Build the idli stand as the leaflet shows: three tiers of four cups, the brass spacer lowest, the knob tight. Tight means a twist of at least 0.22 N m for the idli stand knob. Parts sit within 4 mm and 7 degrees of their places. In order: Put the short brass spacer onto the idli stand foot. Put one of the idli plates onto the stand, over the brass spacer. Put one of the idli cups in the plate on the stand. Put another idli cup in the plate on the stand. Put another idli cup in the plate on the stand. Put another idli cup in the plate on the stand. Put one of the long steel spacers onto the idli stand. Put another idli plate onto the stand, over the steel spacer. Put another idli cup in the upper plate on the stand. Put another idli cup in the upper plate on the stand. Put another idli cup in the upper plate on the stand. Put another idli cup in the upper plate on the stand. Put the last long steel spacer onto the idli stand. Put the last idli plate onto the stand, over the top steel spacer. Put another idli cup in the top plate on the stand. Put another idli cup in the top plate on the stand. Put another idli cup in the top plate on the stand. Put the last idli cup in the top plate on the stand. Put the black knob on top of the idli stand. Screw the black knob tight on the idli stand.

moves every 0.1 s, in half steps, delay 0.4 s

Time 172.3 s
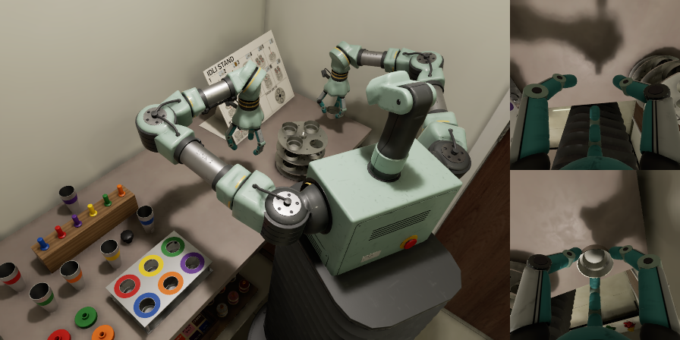C546 R589716540505600503600495500047t500469646i528516646m472516646e643643497 L503696462500600500526500597062t500539647i534481647m466480647e451646416

R468410388497448499500 L383506410498486501500
R463422386500450500500 L384508412500486500500
R457438380500450500500 L382510413500486500500
R449462376500448500500 L380512415500486500500
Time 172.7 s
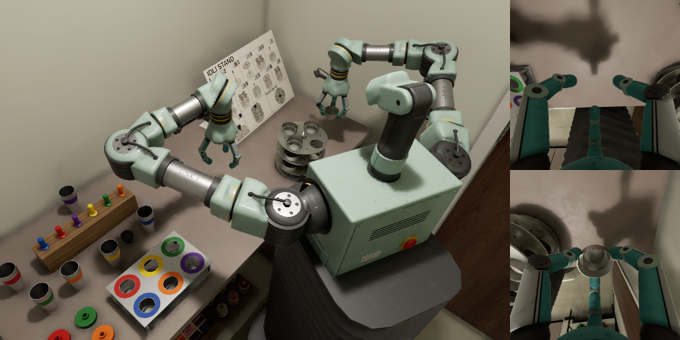C546 R583702522504600504596495529047t500469646i528516646m472516646e646633494 L485697447500600500518500598062t500539647i534481647m466480647e440647393

R444482373497448499500 L381516417499486503500
R445502382497448499500 L382520419499486503500
R447514394498450501500 L382524419499486503500
R460522417498450501500 L382528421500484500500
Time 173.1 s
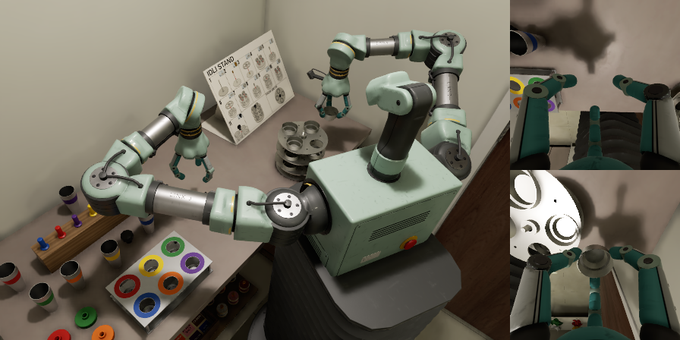C546 R576692503503600506584495554047t500469646i528516646m472516646e645625492 L465699434501600500510499600062t500539647i534481647m466480647e436650370

R473524442498452501500 L383534423500484500500
R486518467498464501500 L386546424501486502500
L391558428499486503500
L406572438499486503500
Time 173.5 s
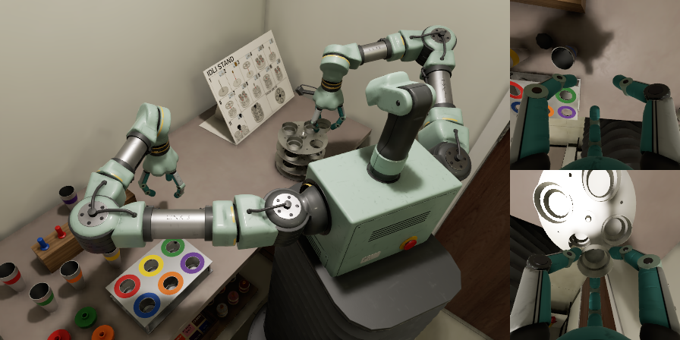C546 R568693486502600506565494576047t500469646i528516646m472516646e636624493 L446703421501600500502500600062t500539647i534481647m466480647e437654352

L424582449499486503500
L449580465501486502500
L471570479501486502500
L488544490
